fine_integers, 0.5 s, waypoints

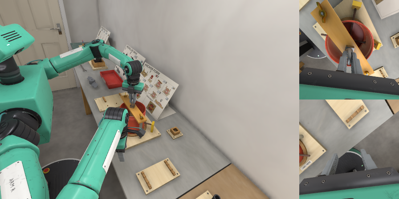R 431 -338 172, 10 -3 -99, -41 -91 -1, 59. L 571 -54 225, 0 0 -100, 79 -62 0, 11. Base. Camera 321 -752 768, 37 72 -58, 91 -40 8
43139,-33794,17233,30543,-6604,1605,5896,57088,-5386,22548,28240,13748,-6,1116,0,0,0

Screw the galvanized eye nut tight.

43126,-33787,17259,30542,-6629,1634,5896,57055,-5332,22554,28371,13506,-13,816,-10,2,-1
